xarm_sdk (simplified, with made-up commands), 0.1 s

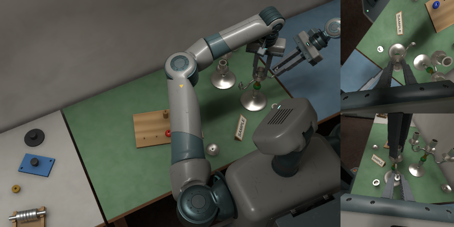R 518 -309 152, 9 76 -64, 99 -12 0, 17. L 514 -227 193, 0 0 -100, 59 81 0, 29. Base. Camera -280 407 1388, 53 -17 -83, -38 -92 -5
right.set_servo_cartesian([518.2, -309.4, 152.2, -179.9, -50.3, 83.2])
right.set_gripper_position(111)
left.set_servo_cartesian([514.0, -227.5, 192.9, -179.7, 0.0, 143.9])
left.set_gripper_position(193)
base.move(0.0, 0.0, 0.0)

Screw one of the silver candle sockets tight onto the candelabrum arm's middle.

right.set_servo_cartesian([518.2, -309.5, 152.1, -180.0, -50.2, 83.2])
right.set_gripper_position(0)
left.set_servo_cartesian([514.4, -226.6, 192.9, -179.7, 0.0, 143.9])
left.set_gripper_position(280)
